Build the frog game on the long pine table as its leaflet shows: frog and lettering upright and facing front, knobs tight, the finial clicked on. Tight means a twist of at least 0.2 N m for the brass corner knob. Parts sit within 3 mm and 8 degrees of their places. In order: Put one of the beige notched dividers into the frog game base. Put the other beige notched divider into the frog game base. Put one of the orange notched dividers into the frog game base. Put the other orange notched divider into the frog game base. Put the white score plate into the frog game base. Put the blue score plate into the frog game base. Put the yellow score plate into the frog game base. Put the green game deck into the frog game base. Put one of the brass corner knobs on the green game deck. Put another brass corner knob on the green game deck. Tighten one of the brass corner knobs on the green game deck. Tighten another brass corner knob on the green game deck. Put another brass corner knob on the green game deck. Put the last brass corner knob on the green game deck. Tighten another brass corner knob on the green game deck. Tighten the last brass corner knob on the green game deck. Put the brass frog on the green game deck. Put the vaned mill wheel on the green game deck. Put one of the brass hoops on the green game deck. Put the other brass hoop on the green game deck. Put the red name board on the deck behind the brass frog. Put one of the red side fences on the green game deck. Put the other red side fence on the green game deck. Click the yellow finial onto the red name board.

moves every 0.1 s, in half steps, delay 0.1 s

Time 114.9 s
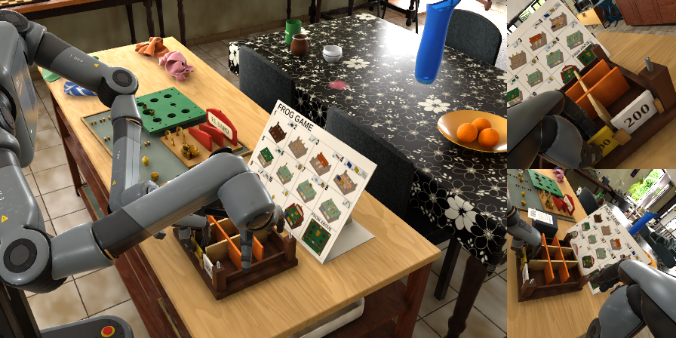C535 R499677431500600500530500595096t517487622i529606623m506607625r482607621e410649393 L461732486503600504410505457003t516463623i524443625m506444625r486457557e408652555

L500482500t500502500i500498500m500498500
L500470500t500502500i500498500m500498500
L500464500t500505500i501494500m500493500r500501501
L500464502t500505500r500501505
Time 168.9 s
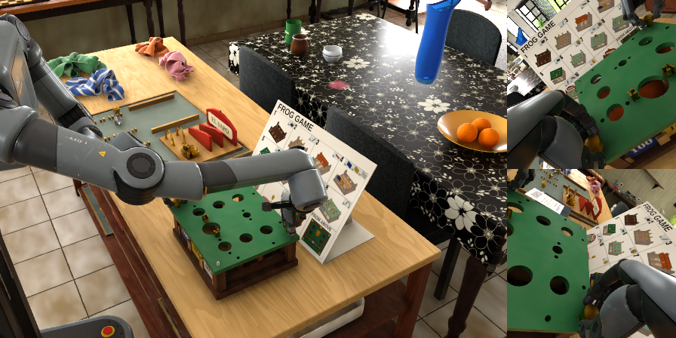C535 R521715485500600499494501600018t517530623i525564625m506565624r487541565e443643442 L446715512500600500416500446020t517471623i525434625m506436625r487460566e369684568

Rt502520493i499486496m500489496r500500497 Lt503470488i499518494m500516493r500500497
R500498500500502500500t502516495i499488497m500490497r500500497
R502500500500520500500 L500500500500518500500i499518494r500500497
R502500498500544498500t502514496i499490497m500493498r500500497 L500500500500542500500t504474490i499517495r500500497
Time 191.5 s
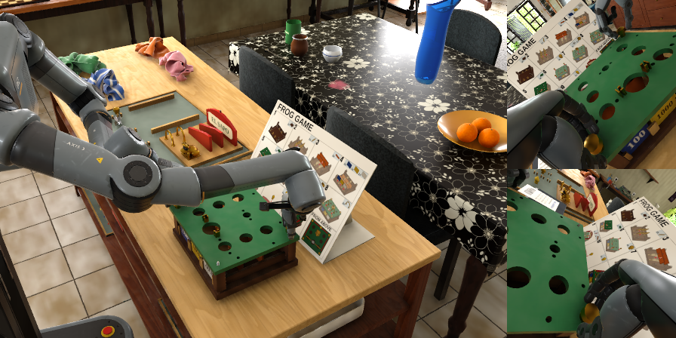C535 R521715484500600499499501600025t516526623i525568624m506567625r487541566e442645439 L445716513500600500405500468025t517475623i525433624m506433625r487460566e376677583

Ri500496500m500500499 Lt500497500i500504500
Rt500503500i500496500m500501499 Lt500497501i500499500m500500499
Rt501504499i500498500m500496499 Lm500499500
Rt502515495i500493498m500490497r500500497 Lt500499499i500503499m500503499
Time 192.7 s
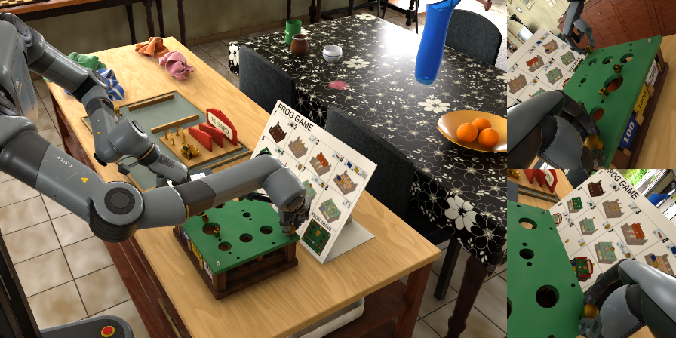C535 R521715485500600498552502585017t517531623i525564624m506564624r487541559e432654423 L445716513500600501402500521016t517469623i525436624m506437624r487460560e376667597

R502502500502594498500t502523492i499488497m500487495 L498498500500590502500t502481493i499512496m500511495r500499497
R502502502500594498500t502521492i499489497m500488495 L498500500498590502500t501483495i499511497m500510496
R502502502500594498500t502519493i499490497m500489496r500501499 L498500500498588502500t501485495i499510497m500509496
R502502500500588498500t501516495i499492498m500491497 L498500500500584502500i499509497r500499499
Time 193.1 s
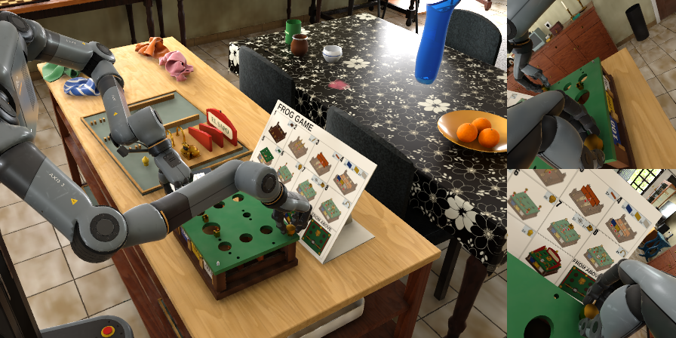C535 R521715485500600500595500530017t517530623i525564624m506564624r487542557e424665426 L445716513500600501437499578017t516470623i525436624m506437624r487459558e384650607

R502502500498584500500t501514496i500494498m500492497r500501499 L498500502500580502500t502487496i499508498m500508497
R502502500498582500500t501514496 L500500502500576502500t502484495i499509497m500509496r500499499
R502502500498580500500t501513496m500493497 L500500502500574502500t503481494i499511497m500511496r500499499
R502502500498580500500t501515495 L500500502500576502500
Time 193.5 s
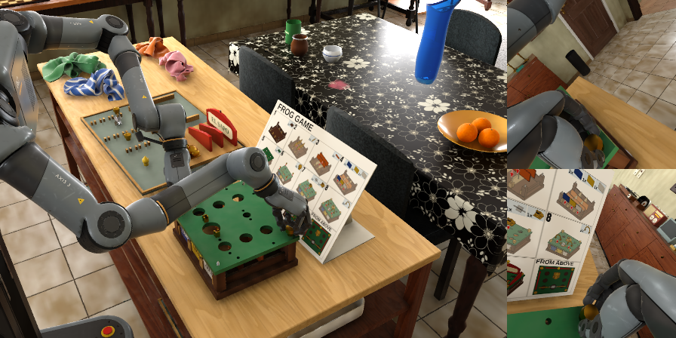C535 R521715486500600501597500476018t517530623i525564624m506564624r486543556e424669435 L446716514500600501484499599017t517470623i525435624m506437624r487458557e395634605

R504502500496590500500t501518495i499493498m500491497 L500500502500588502500t502480493i499512496m500511495
R504502500496596500500t502521493i499492497m500490496 L500500502500592502500
R502502500498562500500t503525491i499490497m500489495 L498498500498560502500t502481493m500511495
R500502500498520500500i499491497 L498498500500520500500t503481494i499511497
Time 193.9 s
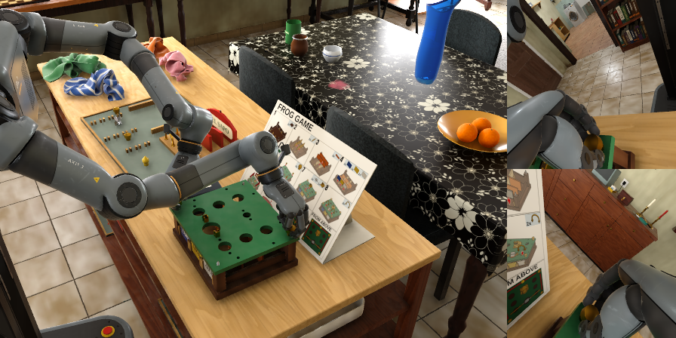C535 R522715486499600500560500420017t515529623i525562624m506563624r486543556e429665457 L446716514499600499547501588017t517469623i525436624m506437624r486457556e404636593

Rt504524492i499492498 L498498500502504500500
Rt504523492
hold
Rt503517495i500494498m500492497 L498498500500498500500t502486496i499508498m500508497
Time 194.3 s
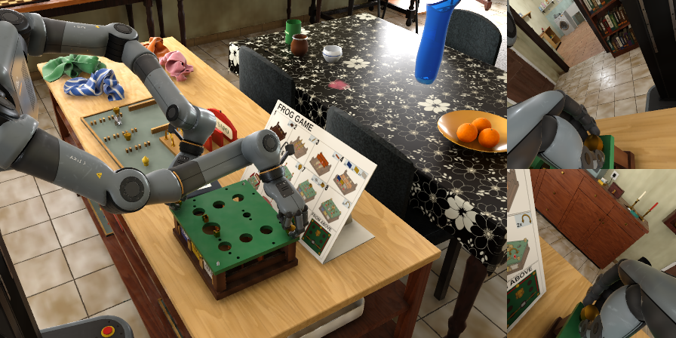C535 R522715486500600500559500419017t516530623i525562624m506563624r486543556e429664458 L446716514499600500549500587017t517470623i525436624m506437624r486457556e404636593

R500502500500496500500t501506499i500498499m500497499 L498498500500496500500t501495499i500503499m500503499
R500502500500494500500t500499500i500501500m500501500 L498498500500492500500t500501500i500499500m500499500
R500502500500490502500t500499500i500501500m500501500 L498500500500490498500t500501500m500499500
R498502500500482502500t500499500i500502500m500502500 L498500500500484498500t500501500i500498500m500498500
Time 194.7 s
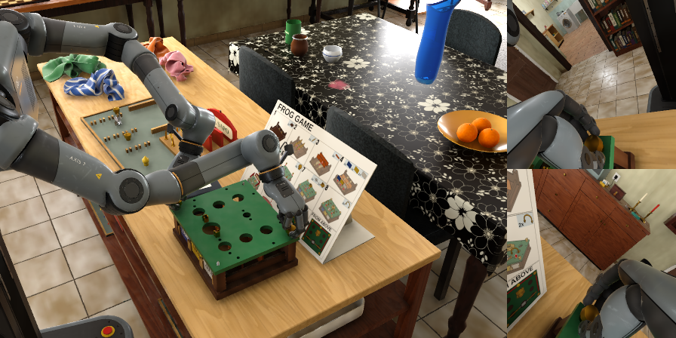C535 R522715486499600500562500422021t516527623i525564624m506565624r486543556e429665457 L446716514499600500545500589021t516472623i525435625m506435625r486457556e404636594

R498502500500468500500t500498500i500503500m500502500 L500500500500468500500t500502500i500497500m500498500
R498500500502452500500t500495500i501506500m500505500r500499502e486518443 L500500500500452500500t501505500i501495500m500494500r500501502e482484531
R498500500502438500500t501495500m500505500r500499505 L500500500502438500500r500501505
R498500500502430500500r500498508 L500498500502428498500r500503506
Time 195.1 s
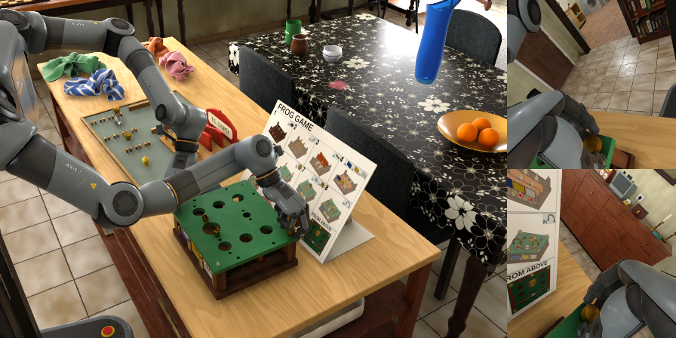C535 R522715486499600499581500442028t516524623i525568624m506568624r487542557e427668450 L446716514499600501519499598028t516475623i526431625m506431625r487458557e401634598

R498500498502426500500t501499500 L498498500500426498500r500502507e465500539
R498498498502428500500r500499505 L496498498498428498500i500499500r500501505e448542536
R498498500502428500500r500500503 L496500496498428498500r500500504
R498498500502424500500r500500502 L498500496498424498500
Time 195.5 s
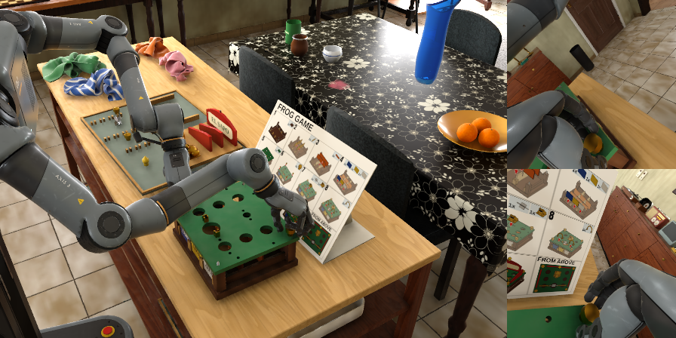C535 R521715486500600499600500500032t517522623i526570624m506571624r487540565e423669433 L445716514499600501458498591032t517477623i526429625m506429625r487460565e391639607

R500498498502412500500 L500500498500412498500
R500498496502400502500i500501500 L502500498500398498500
R500496496502400502500 L502500498500396496500
R502496496504406502500 L502500498500402496500
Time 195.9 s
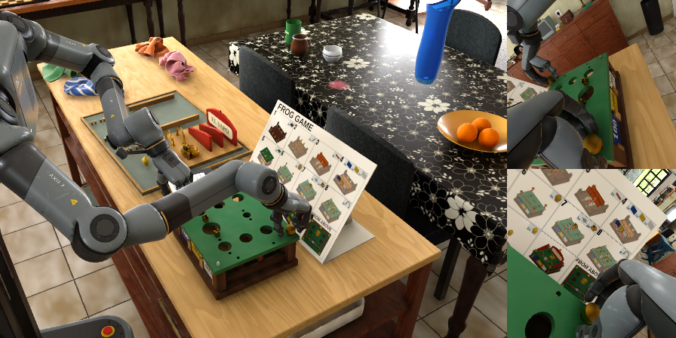C535 R521715485500600498581501558033t517522623i526571624m506571624r487540566e425664424 L445716513498600500413499549032t517477623i526429625m506429625r487460566e380656605

R502496498504406502500e549442517 L502500498502404498500e489572427
R504496500502406500500 L502500500502404500500
R504494500504428500500 L502500500502426498500
R498494504504464502500 L500500500502464498500
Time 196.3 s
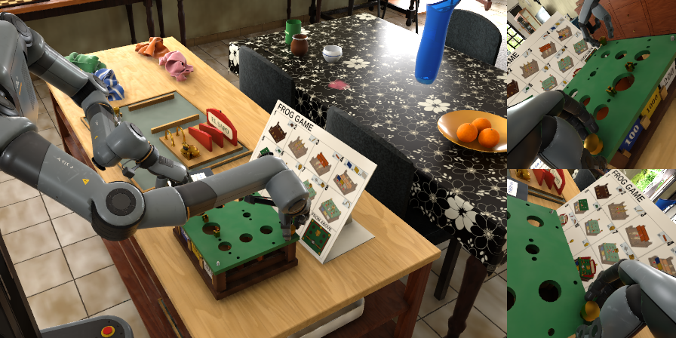C535 R521715484501600499521501598033t517522623i526571624m506571624r487540566e437651431 L446716513500600499403500476032t517477623i526429625m506429625r487460566e376675586

hold
hold
hold
hold
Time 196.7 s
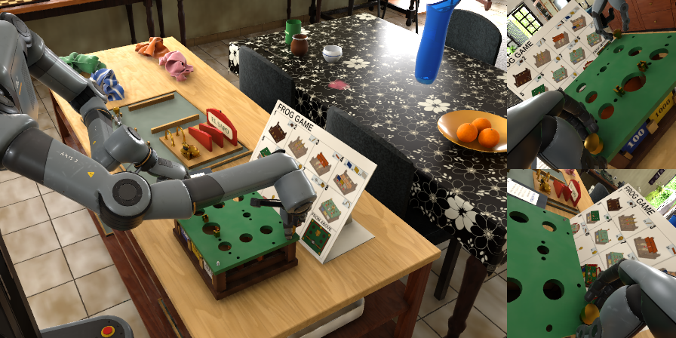C535 R521715485500600500517500599033t517522623i526571624m506571624r487540566e438650432 L445716513500600500404500472032t517477623i526429625m506429625r487460566e376675585

hold
L502500498
hold
hold
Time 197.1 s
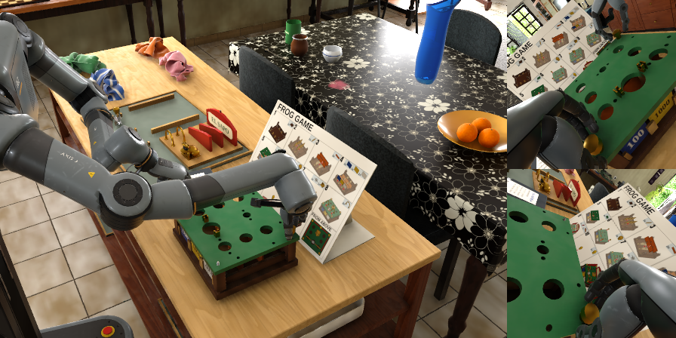C535 R521715485500600500517500599033t517522623i526571624m506571624r487540566e438650432 L446716512500600500404500472032t517477623i526429625m506429625r487460566e376675584

hold
Rt500504500i500497500m500495500 Lt500496500i500505500m500505500
hold
Rt500504500i500497500m500495500 Lm500505500
Rt500503500i500497500m500495500 Lt500497500i500505500m500505500
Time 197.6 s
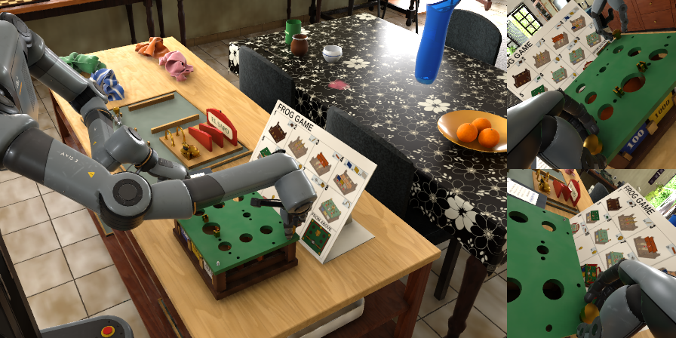C535 R521715485500600500517500599026t517526623i525568624m506567625r487540566e438650432 L446716512500600500404500472024t517474623i525433625m506433625r487460566e376675584

Rt500503500i500497500m500499500 Lt500497500
Rt500503501i500497501m500501500 Lm500501500
Rt500503500i500497500 Lt500501500i500501499m500501499
Rt500505499i500499500m500495499 Lt501489497i499507498m500507497r500500499
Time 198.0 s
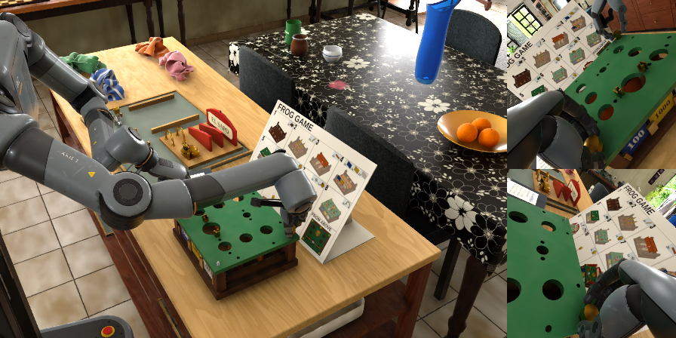C535 R521715485500600500517500599022t517528624i525566625m506567625r487540566e438650432 L446716512500600500404500472021t517472623i525435625m506435625r487460566e376675584

Rt502517494i499493497m500489496r500500498 Lt502476492i499513496m500513495r500500497
Rt502520493i499490497m500487496r500500497 Lt504468487i499518494m500517492
R500500500498522500500t502518494i499491497m500489496 L498500500500520500500r500500497
R500500500498560500500t502519494i499490498m500488496r500500497e464534450 L498500500500558500500t503471488m500516493r500500497e502464558
R498502502500586500500t502520493i499490497r500500497e443562456 L498500500500582500500t503475490i499515495m500514494r500500497
